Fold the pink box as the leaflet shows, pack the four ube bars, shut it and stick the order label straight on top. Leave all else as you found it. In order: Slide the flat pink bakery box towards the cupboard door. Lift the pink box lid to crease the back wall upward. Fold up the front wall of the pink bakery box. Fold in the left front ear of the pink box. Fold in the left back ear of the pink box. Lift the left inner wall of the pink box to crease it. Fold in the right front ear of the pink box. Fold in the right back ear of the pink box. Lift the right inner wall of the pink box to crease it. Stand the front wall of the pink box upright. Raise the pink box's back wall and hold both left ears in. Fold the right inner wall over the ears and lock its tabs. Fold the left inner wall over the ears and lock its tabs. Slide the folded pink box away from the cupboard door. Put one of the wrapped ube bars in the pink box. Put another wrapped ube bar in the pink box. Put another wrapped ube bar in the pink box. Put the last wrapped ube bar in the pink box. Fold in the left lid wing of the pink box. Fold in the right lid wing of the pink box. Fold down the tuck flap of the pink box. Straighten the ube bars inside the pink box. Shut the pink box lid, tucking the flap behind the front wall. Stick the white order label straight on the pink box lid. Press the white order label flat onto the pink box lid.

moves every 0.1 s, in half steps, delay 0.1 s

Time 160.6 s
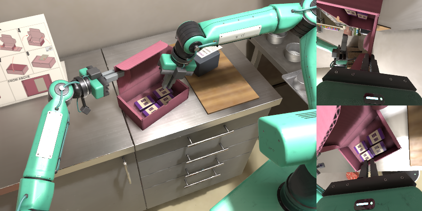C549 R508664413464593496592537512007e620615430 L468651418577518561438496578005e422665294

R565486560448548507500e588548516
R561486562448546507493e582552512
R552486565448546507500e568550508
R533488567449546505500e544542506
R509488571449542498500e508532510
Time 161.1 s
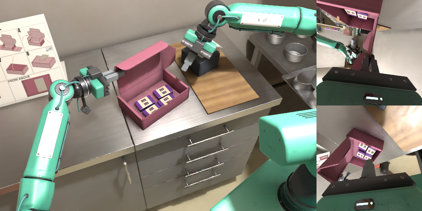C549 R523660431450581470582533453000e641627433 L468651418577518562438496578005e422665294

R490488575449538492500e473520513
R478490571454534490500e454510514
R476492561463528491500
R484492535479516494500
hold
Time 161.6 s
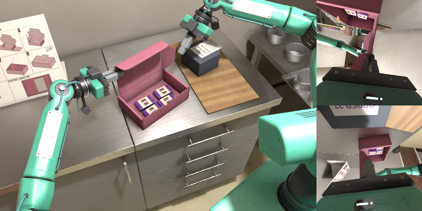C549 R518658449445571455565503424000e633631436 L468652418577518561438496578005e422665294

R501496497501502502500
hold
hold
hold
hold
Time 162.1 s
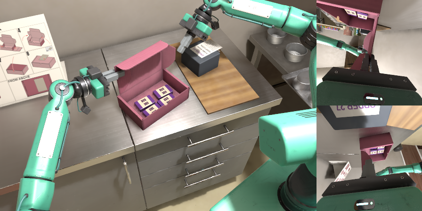C549 R518658448444570456565504424000e634631436 L468651418577518561438496578005e422665294

R501498496
R498498494
hold
hold
hold
R487498487
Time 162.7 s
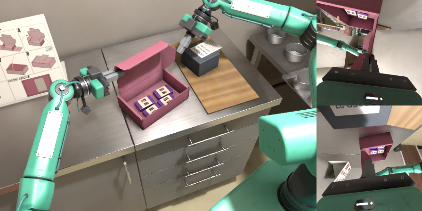C549 R518658448444571456565504424000e634631436 L468651418577518562438496578005e422665294

R473498476
R467498471
R467498471
R465498472
R470498474503500501500e472490499 L505498496503502501500
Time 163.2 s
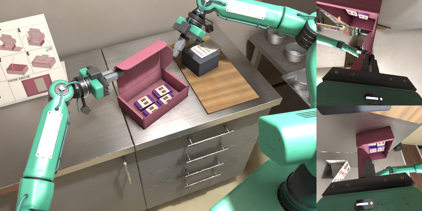C549 R509658441444571456565504424000e628630436 L468651418577518562438496578005e422665294

R488502477509500508500 L509498489509500508500
R506506479518500517500 L516498480518500515500
R518512479527500524500 L524502473527500523500
R520518478532500527500 L530506469532500527500
R520522478538498529500 L531512466536500530500
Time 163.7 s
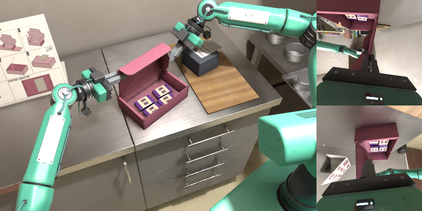C549 R510661436433568470562529427000e638631435 L472653413573519565441471575005e421667288

R518526477538498531500 L529516467538500531500
R516528480536500532500e556520489 L528520469538502529500
R515528482535500528500 L524522473535502528500
R512526485532500525500 L521522476532500527500
R509522489527500523500 L518520479527500523500
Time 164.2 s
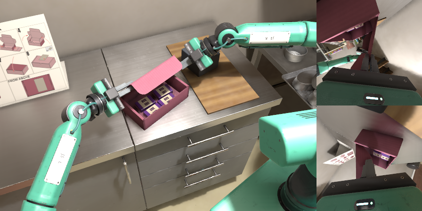C549 R514669431416553491548567444000e653636432 L479658405568517571455433559005e420674279

R504512492515498514500 L511512488517500511500
hold
R499498498500500500500
hold
L504498499501502502500
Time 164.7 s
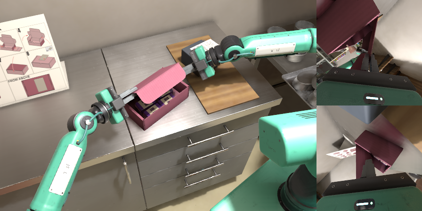C549 R515670431413548494544574449000e656637431 L480660404567515572458427554005e420676277

hold
hold
R515480514491500486510
R530458526481502470533
R523432513475506458500e469442496
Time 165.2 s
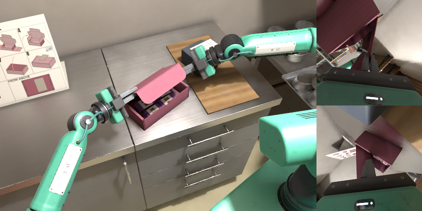C549 R517668433416554492549568446014e656636431 L480660404568516572459427554005e420676278

R509414490472510448528
R489416468475512445500
R470434455477510451507
R448462442482506460500
R435490433487504468500e384446489
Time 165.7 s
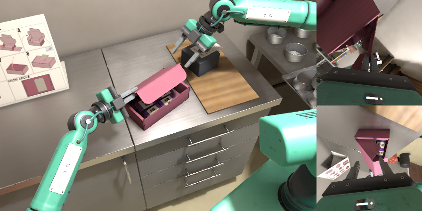C549 R515649427447583481566526429060e632614429 L481660404568516572459427554005e420676278

R438510441490504478500e403464489
R452524453493502486496e426486494
R471540472496500493500e454504501
R483546487499500498474
R490534497
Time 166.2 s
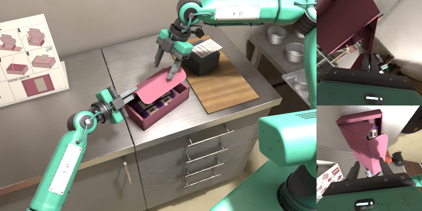C549 R501655415461589476568509427060e615609427 L480660404568516572459427554005e420676278

R494520500
R497510503
hold
R502500499
hold
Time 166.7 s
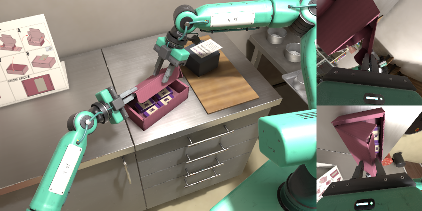C549 R500659415461589476568510427035e614611428 L480660404567516572459427554005e420676277

hold
hold
R506512494513502508500 L508504493511500507500e501506496
R511524488526502514500 L513514487520500516500
R514528487528500520500 L516518484524502519500
R514530487526500521500 L514520487524502519500
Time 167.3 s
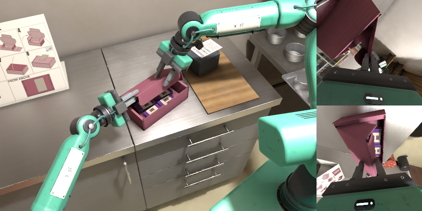C549 R502664413451587491565530430035e620608427 L482664401565514574469416544005e420678275

R514534491524500521500 L511522490524502521500
R510532492524500521500 L511522490524500521500
R510528492521500518500e516484490 L509520490521500518500
R508522493518500515500e509484490 L508516491517502513500
R505514496e503494497 L504508494509500508500
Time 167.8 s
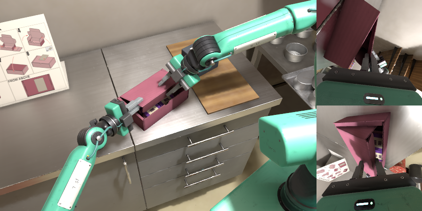C549 R503671411437577507558552437035e627604424 L484670399564511576483405527005e422685272

Re498502501 L504502499503500503500
R504502499500500500500
hold
L501496497
hold
R503502497500496500500
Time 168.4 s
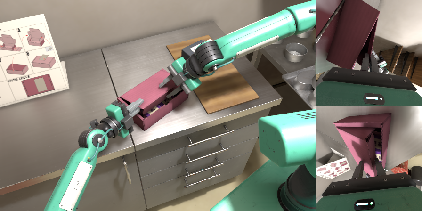C549 R504671411436577507557553438035e627604424 L484670399563511577485405526005e422685271

R504504494 L502498499500500500510
R505504496500496500500
R503504497
L502498499
L499496496
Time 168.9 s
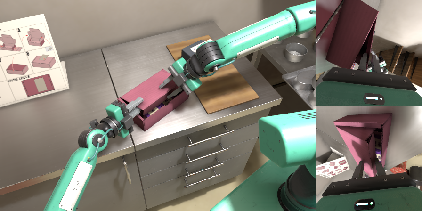C549 R504672411436576506558554439035e627605424 L484670399563511577485405526015e422685271

L483494476
L466492455
L453490444
R501500497500500500507 L452486445500500500504
L458470464e500488464
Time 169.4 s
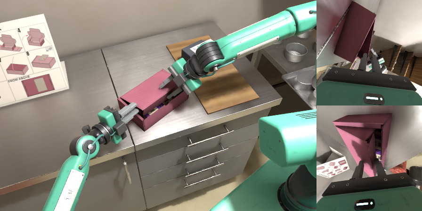C549 R504672410436576506558554439037e627605424 L475668388563511577485405526015e422686258

R503500497497500497500 L465452489501502502510e495478498
R510504492484500484500 L471436514e491476524
R518508485471500472500 L478430529500500500505e491476543
R518510483466500467500 L482430534e493476547
R514514487466500467500 L484438529e495476546
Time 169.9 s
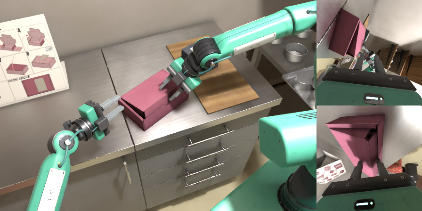C549 R506673408447585494565536433042e624608427 L467654391564511576485405526030e420679264

R509516490469500470500 L491460518e497486528
R504518492473500476500 Le499496511
R502520495479500482500
R501520497485500486500
R502512499493500492500
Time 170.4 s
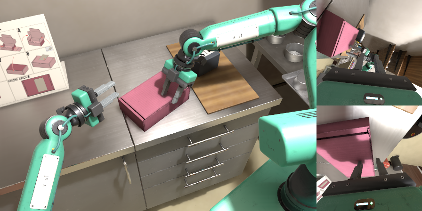C549 R507678407469591471569501428042e616614430 L465647394563511576485405526030e420677267

R502510499
hold
hold
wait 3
L503500501
hold
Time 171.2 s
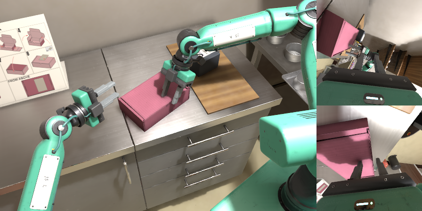C549 R507678407469591471569500428042e616614430 L465647394563511576485405526030e420677268

hold
hold
R508478493499502498500 L520508491479492482500
R516444490499504498503 L542520481458484464500
R528424503503496503500e532478487 L552520474450482460500
R543428528507486508505e546490493 L554522473448482459500
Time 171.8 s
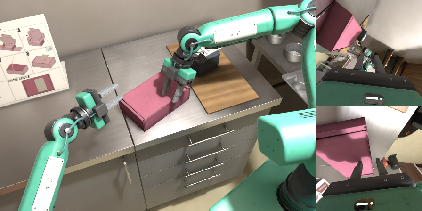C549 R509670406470591471569500427045e620611428 L471651392560516578467416543030e419670262

R559452567513468514500e562522508 L553524476447482457500
R570476599519452519506e572546518 L552526478447482457500
R576490611522448522500e571554516 L554526477447482457500
R576492611522448522506e565552512 L552524474447480457500
R577490609522446522500e556548508 L552524472448482459500
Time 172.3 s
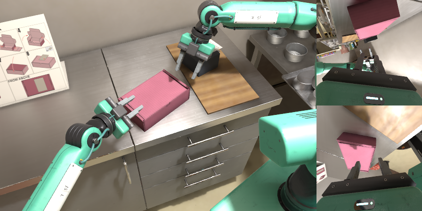C549 R528661432464589473590525464062e639621431 L486658385556533576429471564030e418656259

R575490608524446519506e544544506 L549522475453484461500
R576490611524446521500e535540505 L530514483470490474500
R575490610522446522506e525534504 L511504494489496491500
R575490608522446522500e516526503
R572490604524448519505 L501498497
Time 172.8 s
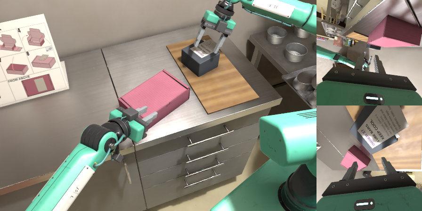C549 R547659459460587472589545512074e650632432 L493662381556540572421500561030e419651260

R568490599524450519500
R558490584518456517500
R533494546511474509500
R508496512
R497496497
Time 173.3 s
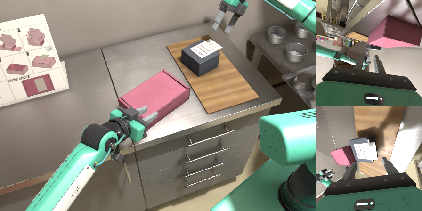C549 R561657480457586470571552548079e648635433 L493662382556540572421500562030e419651260

hold
hold
hold
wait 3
R487528494 L501498497
R475560488
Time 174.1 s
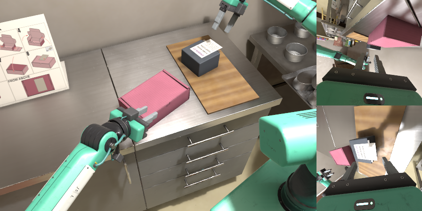C549 R561657480458586471571551548079e648636434 L493662381556540572421500562030e419651260

R470578485e501524504
R469574483e498520505
R468554479e493516504
R467526477
R478490484
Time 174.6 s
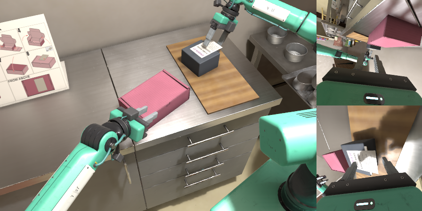C549 R552676476458586471571551548079e647641435 L493662381556540572421500562030e419651260

R490462491
R493452492
R488456489
R482466485
R480474484500500500480
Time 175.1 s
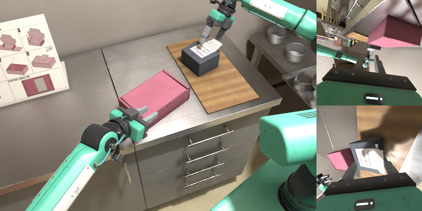C549 R547666473458586471571551548079e644637435 L493662381556540572421500562030e419651260

R494488494
R510500503501500502473
R518508511 L501498497
R518510511500500500481
R518510511
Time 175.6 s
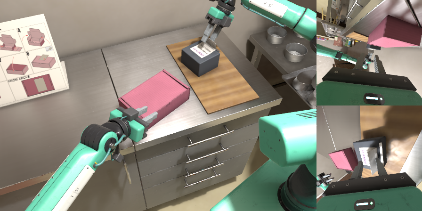C549 R548666474457586471571551548029e645638435 L493662381556540572421500562030e419651260

R518510511500500500480e504500499
R518510509
R510508503
R505506502
hold
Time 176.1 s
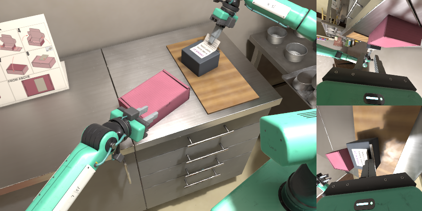C549 R553669477458586471571551548000e647639435 L492662381556540572421500562030e419651260

hold
hold
hold
R498478494504500494500
R493458492510500486500
R487446486514500480500
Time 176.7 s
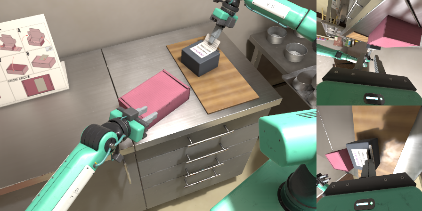C549 R552665476462589474573546550000e645635434 L493662381556540572421500562030e419651260

R480448484516500478500
R477446482515500476500
R479444482515500476500
R476434481516500478500e443442488
R471434476514504480500e442442484
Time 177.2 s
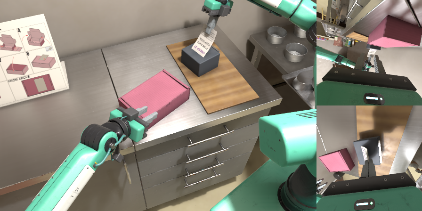C549 R547652473480597486580524555000e633622433 L492662381556540572421500562030e419651260

R450450460509522484500e439452487
R428474444504544488500e439462487
R414496434501558491500e437468488
R405508427500566494500e432472485
R405510425501568496500e428474482
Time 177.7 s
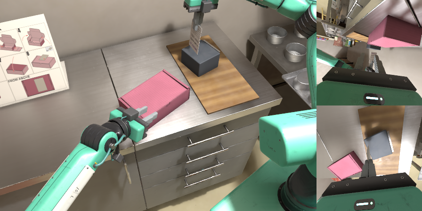C549 R529644459491599496596510524000e617611428 L492662381556540572421500562030e419651260

R404510423501570496500e421474478
R405510425499568498500e415474474
R403512425499568498500e408476466
R408510428499568496500
R407510426499568496500
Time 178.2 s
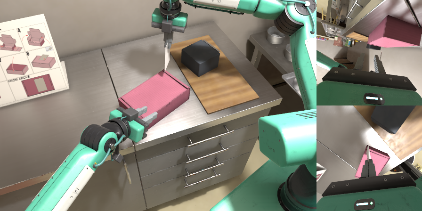C549 R499648437495600501589505454000e593604420 L492662381556540572421500562030e419651260

R418508433501560497500
R432508443501552497500
R461504467500530500500
hold
hold
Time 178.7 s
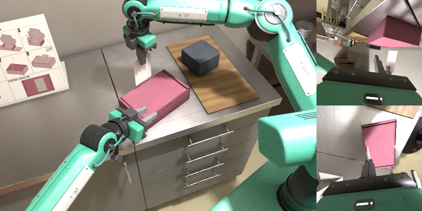C549 R484650425499600502567503425000e578602412 L492662381557540572421500562030e419651260

hold
R504498499500500500500
hold
R505508496503500503500e504496501
R511526494507500508500e520494508
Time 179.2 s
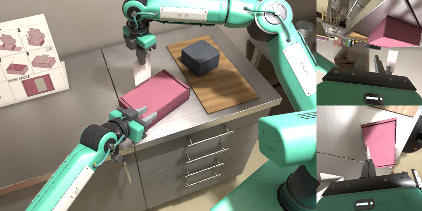C549 R484650425498600503567503425000e579602412 L492662381556540572421500562030e419651260

R520532485512500511500e537490510
R529524473515500512500e547482507
R533518466515500514500e550476504 L489500512497502503500
R533520466516500516500 L464508538494508506500
R528528471516500516500 L443516562489512510500
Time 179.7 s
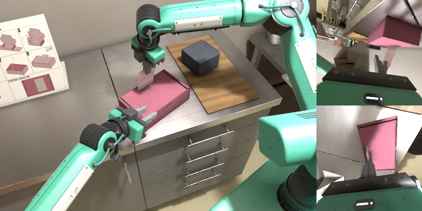C549 R490657419487598515565520427000e592596414 L490662383557542571422499563030e418652263

R525534475515500514500 L427520578486514513500
R524536477515500514500 L437520583486514513500e506500593
R522538478518500515500 L463522584486512509500e512494597
R519540483518500515500e514486491 L501522576487508505500
R515542489516500516500e502486493 L533518560491504499500
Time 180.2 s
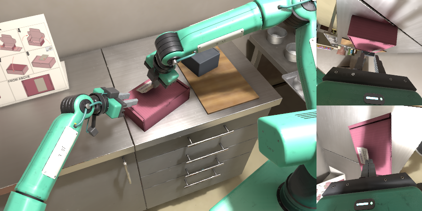C549 R496668412474591531561540432000e600592412 L476668405561555557431502572030e421653287

R509532490513498513500e498490494 L540512541495500498500
R504518494 L520508516
L505498502
hold
hold
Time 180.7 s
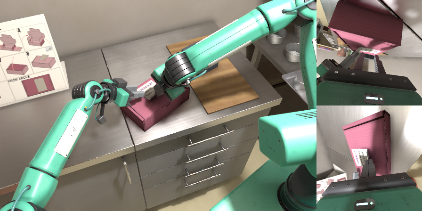C549 R498674411467587537558549435000e600590411 L481671412562557554432505573030e422652294

hold
hold
R504498501
hold
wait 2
L520502521
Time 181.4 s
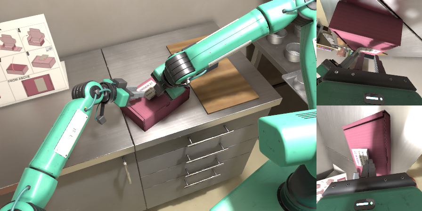C549 R498674411467587536558549435000e600591411 L481671412562557554431505573030e422652293

L537508540500502500500
L542516543500504500500
L533520535
L522524522
L514526510
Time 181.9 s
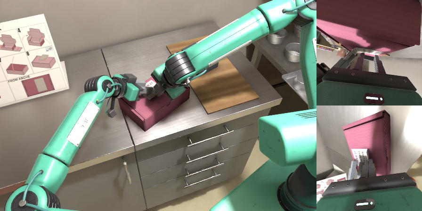C549 R498674411467587536558549435000e600591411 L489676421563557553433505574030e426654304

L508518504
L504518501501500502500
L504516499505500509500
L503516497511500515500
L503516497508502512500
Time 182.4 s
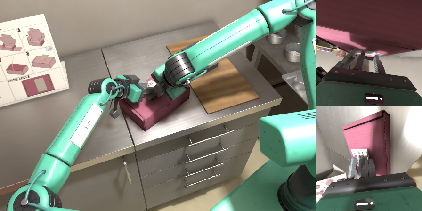C549 R498674411467587536559549435000e600591411 L490676422560555558432496574030e426654304

R502492499500500500514 L503516497
L503516497498500505500
hold
hold
R504492499503500501506
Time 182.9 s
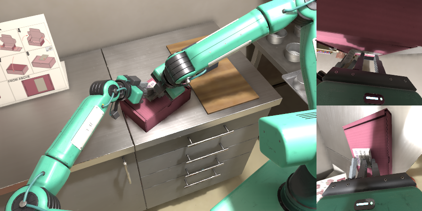C549 R498674411467587536559549435014e600591411 L490676422560555558433495574030e425654303

R517474494
R533456493497500499510
R547448507492496496500
R553452526485488494514 L500510500
R562460553475478489500 L496488493494500500500
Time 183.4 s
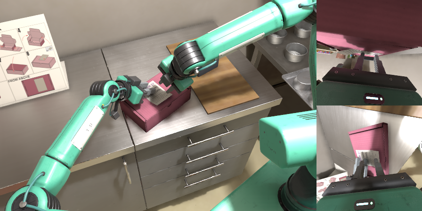C549 R507663413468589531562545436044e613591413 L490676421560555558433495574030e425654303

R572466575465470484515e585566558 L496464482493500498500
R576466582461468484500e568568551 L516458465
R578462579463466485511e548564541 L534472452503500503500
R570466569468468486500e523550530 L535498461506500504500
R557472561470474487500e503536522 L528522478
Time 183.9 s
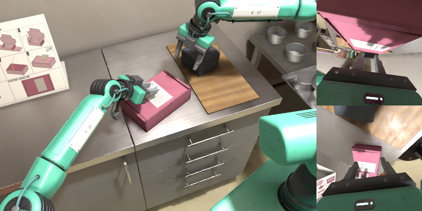C549 R527654434477597491584515447070e631607425 L495670414559556558432495574030e424649298

R531484536483484493500 L520538495501502502500
L512540504
R501498497 L507524502
hold
hold
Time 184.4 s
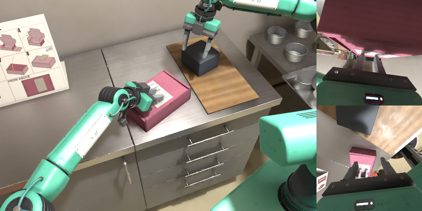C549 R531651438481597482588509453070e631610427 L498677413559556558433494574030e424651299

hold
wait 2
R499498498
R497498497
hold
hold
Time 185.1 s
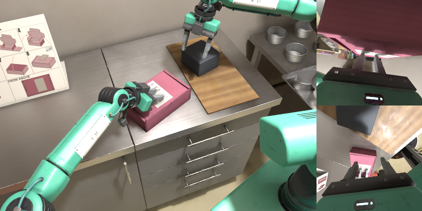C549 R530652438481597482588508453070e631610427 L498677414560556558433495574030e424652299

hold
L493482492496500501500
L483452482494500500504
L470428468496506506500
L458428451494512515513
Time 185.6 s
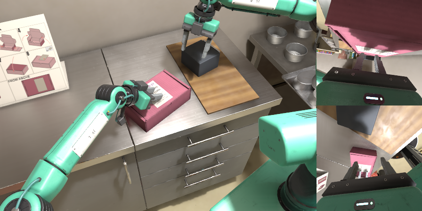C549 R530652439481597482588508453070e631610427 L494668410560558555434496575034e423648296

L440442436495520529500
L424454425498528543513e496458457
L415460419497532547500e498458456
L416462421497532547510e500464462
L425466428498530543500e502468468
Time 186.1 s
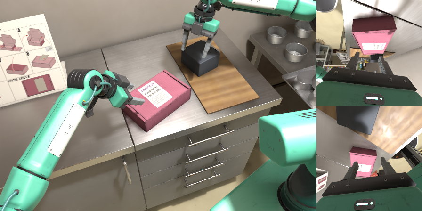C549 R530652438481597482588508453070e631610427 L476656393548577541456481588069e422638284

L438472441497524535500
L465484465496514520500
L487494487
hold
R502500499 L502500499501500502500
